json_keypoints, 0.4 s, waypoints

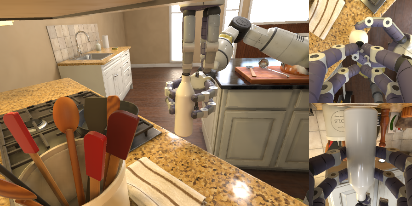R 825 236 175, 34 94 0, -94 34 0, 50, tips 30 -37 233, 29 39 233, -29 38 233, -29 -36 233. L 791 224 300, 0 0 -100, 0 -100 0, 6, tips 29 14 234, 29 -18 234, -29 -13 234, -29 12 235. Camera 847 767 427, 13 -90 -42, -99 -12 -4
{"right": {"points": [784.9, 123.0, 174.7, 858.2, 224.3, 174.5, 792.1, 247.8, 174.6], "thumb": [29.7, -36.6, 233.1], "index": [29.5, 39.2, 233.0], "middle": [-29.5, 38.0, 232.7], "ring": [-29.5, -36.1, 232.6]}, "left": {"points": [790.6, 223.9, 419.6, 790.6, 210.8, 299.6, 790.6, 236.9, 299.6], "thumb": [29.5, 13.7, 234.3], "index": [29.5, -18.0, 234.3], "middle": [-29.5, -13.2, 234.5], "ring": [-29.5, 11.8, 234.5]}}

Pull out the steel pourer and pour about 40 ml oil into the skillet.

{"right": {"points": [784.8, 122.6, 175.8, 851.0, 226.4, 175.6, 799.0, 244.9, 175.6], "thumb": [29.6, 1.4, 218.0], "index": [29.5, -15.3, 208.3], "middle": [-29.5, -15.0, 209.6], "ring": [-29.5, 14.0, 210.5]}, "left": {"points": [790.4, 224.0, 419.7, 790.4, 214.0, 299.7, 790.4, 234.0, 299.7], "thumb": [29.5, -14.1, 220.3], "index": [29.5, 22.2, 213.1], "middle": [-29.5, 26.8, 212.0], "ring": [-29.5, -28.7, 212.0]}}
